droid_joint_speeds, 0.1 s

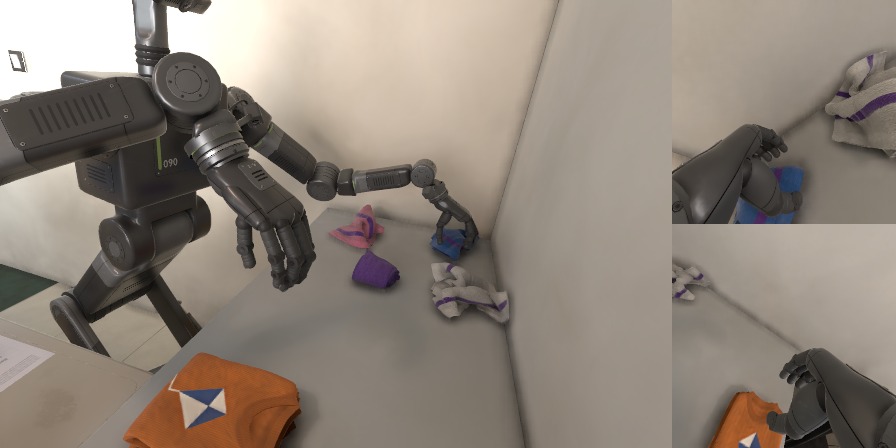R joints 91 58 -71 117 -112 84 -128, 478 -230 1063, -1 0 -100, 100 8 -1, 50, tips 15 14 124, 21 79 125, 4 79 125, -12 79 122, -28 81 110. L joints 43 34 -7 68 28 -66 5, 627 460 865, 9 2 -100, -97 -20 -9, 59, tips 15 -10 124, 21 -84 126, 4 -84 125, -13 -84 121, -28 -87 109. Torso joints 289. Base. Camera 715 -563 1304, -38 83 -40, 89 45 9

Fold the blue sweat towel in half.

[0.00, 0.00, 0.00, 0.00, 0.00, 0.00, 0.00, 0.48, 0.000, 0.000, 0.000, 0.000, 0.000, 0.000, 0.000, 0.000, 0.000, 0.000, 0.000, 0.000, 0.000, 0.000, 0.000, 0.01, -0.02, -0.01, -0.08, 0.00, 0.04, -0.02, 0.38, 0.000, 0.000, 0.000, 0.000, 0.000, 0.000, 0.000, 0.000, 0.000, 0.000, 0.000, 0.000, 0.000, 0.000, 0.000, 0.000, 0.000, 0.000, 0.00]
